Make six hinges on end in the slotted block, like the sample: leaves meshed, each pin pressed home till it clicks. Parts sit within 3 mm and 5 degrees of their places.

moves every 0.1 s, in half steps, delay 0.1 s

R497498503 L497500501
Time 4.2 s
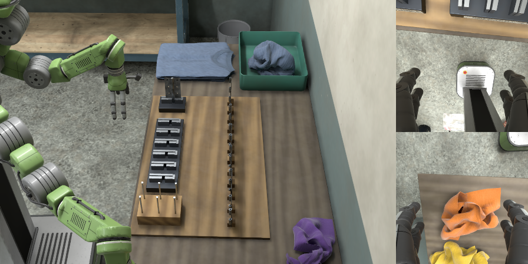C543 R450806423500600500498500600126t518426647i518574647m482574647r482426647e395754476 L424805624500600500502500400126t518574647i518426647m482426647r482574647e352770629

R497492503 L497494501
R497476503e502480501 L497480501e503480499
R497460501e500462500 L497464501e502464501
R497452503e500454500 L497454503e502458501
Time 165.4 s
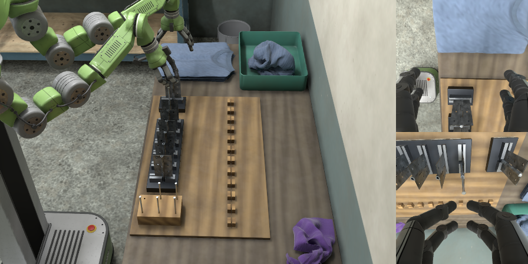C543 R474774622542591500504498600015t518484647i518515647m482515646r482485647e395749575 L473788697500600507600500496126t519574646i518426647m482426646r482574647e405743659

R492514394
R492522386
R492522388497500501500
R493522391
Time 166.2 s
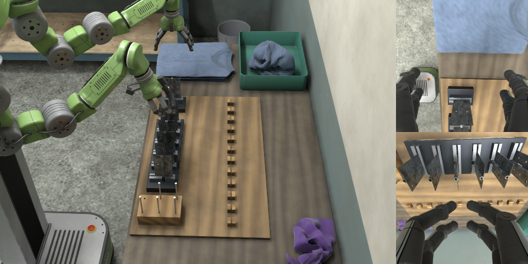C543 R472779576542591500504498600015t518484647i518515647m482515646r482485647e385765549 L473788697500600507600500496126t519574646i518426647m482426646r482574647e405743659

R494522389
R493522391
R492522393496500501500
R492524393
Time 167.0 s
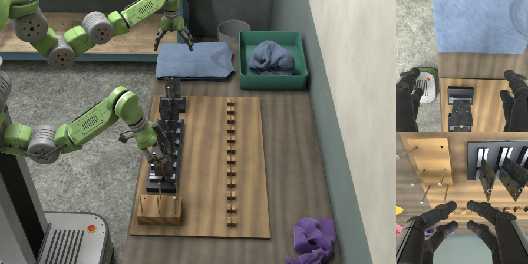C543 R470791533542591499504500600015t518484647i518515647m482515646r482485647e377773534 L473788697500600507600500496126t519574646i518426647m482426646r482574647e405743659

R495528463
R497512484
hold
hold
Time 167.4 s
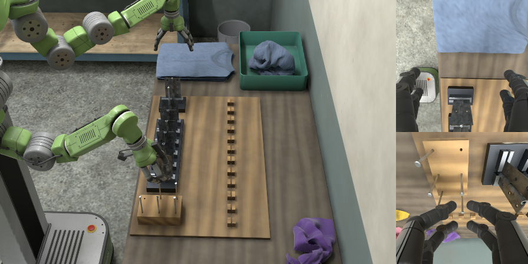C543 R469798524542591498504500600015t518484647i518515647m482515646r482485647e375777531 L473788697500600507600500496126t519574646i518426647m482426646r482574647e405743659

hold
hold
R498526499
R498554499
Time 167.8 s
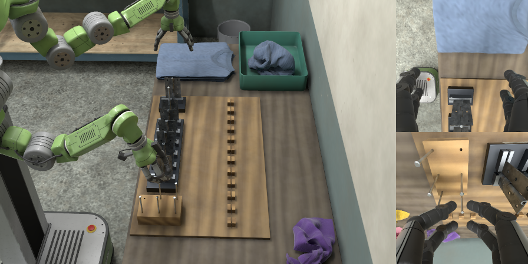C543 R470798524542591498504500600015t518484647i518515647m482515646r482485647e375778531 L473788697500600507600500496126t519574646i518426647m482426646r482574647e405743659

R496576499
R496582499
R496574499
R499554497
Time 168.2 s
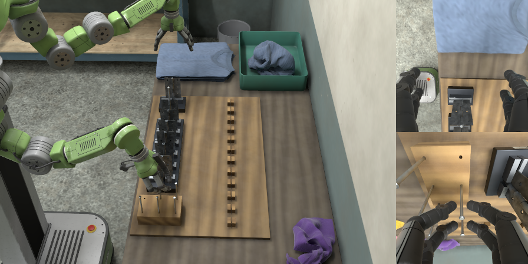C543 R469815524542591498504500600015t518484647i518515647m482515646r482485647e370784532 L473788697500600507600500496126t519574646i518426647m482426646r482574647e405743659

R498528499
R496508499
hold
hold
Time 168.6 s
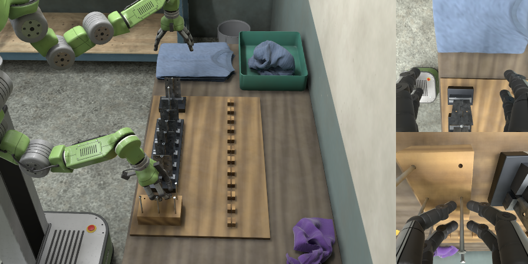C543 R469820524542591498504500600015t518484647i518515647m482515646r482485647e369785532 L473788697500600507600500496126t519574646i518426647m482426646r482574647e405743659

Rt500503500i500497500m500498500r500503500
Rt500505500i500495500m500496500r500505500
Rt500505500i500495500m500496500
Rt500505500i500494500m500495500r500505500
